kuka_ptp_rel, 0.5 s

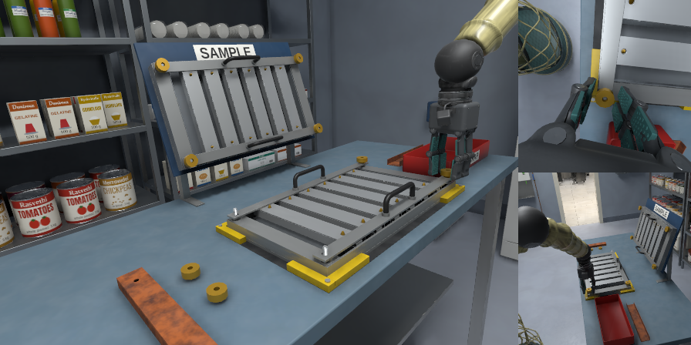R joints 146 50 18 129 -76 -53 -5, 555 -322 57, 0 0 -100, 85 -53 0, 40. Torso joints 606. Base. Camera 577 499 295, 48 -83 -29, -87 -48 -8

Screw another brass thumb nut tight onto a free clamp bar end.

PTP_REL {A1 -0.44, A2 -3.73, A3 5.08, A4 -2.21, A5 5.52, A6 -1.95, A7 -0.06}
